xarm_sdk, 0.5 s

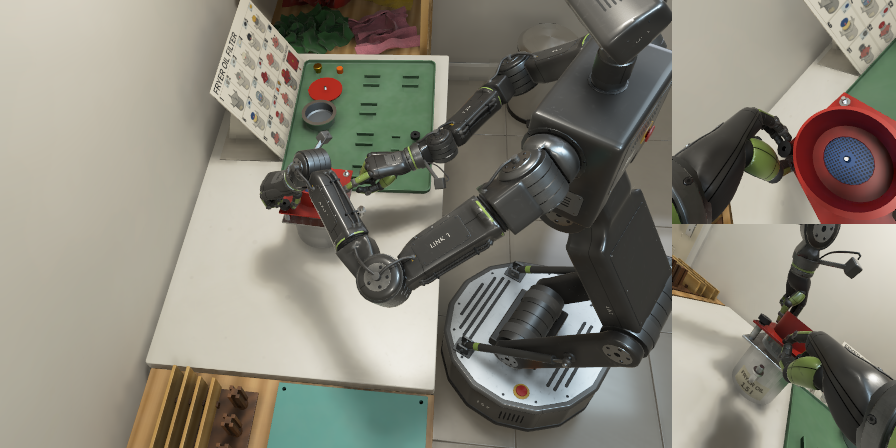R 443 211 875, 39 43 -81, 56 60 58, 0, tips 33 78 94, 29 109 122, 6 40 64, -10 38 58, -22 38 55. L 555 367 925, -1 0 -100, -97 -25 1, 23, tips 17 -29 123, 24 -67 125, 6 -69 125, -10 -40 63, -22 -40 57. Base. Camera -161 921 2087, 41 -40 -82, -79 -61 -9
right.set_servo_cartesian([443.5, 210.5, 875.3, 144.6, -0.6, 137.4])
right.set_gripper_position(0)
right.move_thumb(33.1, 77.9, 94.1)
right.move_index(29.1, 109.3, 121.6)
right.move_middle(5.5, 40.4, 64.3)
right.move_ring(-10.0, 37.5, 58.5)
right.move_little(-22.3, 37.9, 54.5)
left.set_servo_cartesian([554.7, 366.7, 925.4, 179.4, -0.1, -75.3])
left.set_gripper_position(207)
left.move_thumb(16.6, -29.4, 122.9)
left.move_index(23.8, -66.6, 124.8)
left.move_middle(6.2, -68.8, 124.9)
left.move_ring(-9.6, -39.9, 62.6)
left.move_little(-21.5, -39.6, 56.8)
base.move(0.0, 0.0, 0.0)

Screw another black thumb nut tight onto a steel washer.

right.set_servo_cartesian([443.0, 209.7, 871.0, 145.4, -0.4, 137.4])
right.move_thumb(33.7, 77.7, 94.2)
right.move_index(28.4, 101.4, 124.5)
right.move_middle(5.5, 39.7, 64.5)
right.move_ring(-10.0, 37.5, 59.1)
right.move_little(-22.1, 37.9, 54.5)
left.set_servo_cartesian([554.9, 368.4, 925.2, 179.6, -0.2, -92.5])
left.set_gripper_position(34)
left.move_thumb(18.7, -56.0, 113.1)
left.move_index(21.3, -51.4, 120.8)
left.move_middle(6.0, -52.8, 119.6)
left.move_ring(-9.7, -40.8, 58.1)
left.move_little(-21.1, -40.4, 53.3)
